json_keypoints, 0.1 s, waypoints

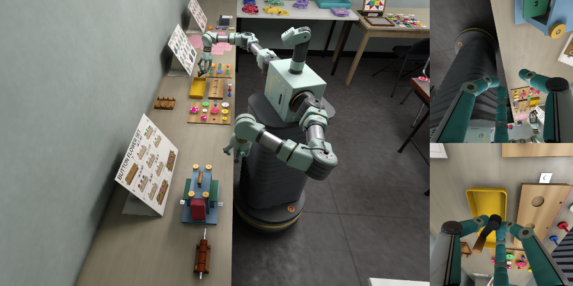R 323 -699 109, 16 14 -98, -66 75 0, 11, tips 0 -33 146, 4 1 146, -4 1 146. L 388 256 236, -7 -37 -93, 100 0 -8, 29, tips 0 43 147, 10 -6 147, -11 -6 146. Base. Camera 689 988 1056, -18 -69 -70, -97 25 0
{"right": {"points": [303.7, -716.2, 226.7, 333.0, -711.0, 109.4, 312.4, -687.8, 109.4], "thumb": [0.0, -32.6, 146.0], "index": [3.5, 1.3, 146.4], "middle": [-4.1, 0.7, 146.3]}, "left": {"points": [396.4, 299.8, 346.9, 412.0, 255.7, 233.7, 363.2, 255.6, 237.6], "thumb": [0.0, 43.3, 146.6], "index": [10.4, -6.1, 146.7], "middle": [-10.7, -5.9, 146.4]}, "base": [0.0, 0.0, 0.000]}

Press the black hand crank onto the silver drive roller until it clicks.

{"right": {"points": [304.3, -715.5, 227.2, 337.2, -714.5, 109.9, 309.1, -682.9, 109.9], "thumb": [0.0, -15.8, 140.0], "index": [-18.9, -10.4, 129.0], "middle": [18.1, -10.5, 129.1]}, "left": {"points": [396.8, 299.7, 346.8, 412.3, 255.7, 233.6, 363.7, 255.6, 237.4], "thumb": [0.0, 43.1, 146.4], "index": [10.4, -6.0, 146.8], "middle": [-11.0, -5.6, 146.7]}, "base": [28.8, 86.1, -0.109]}
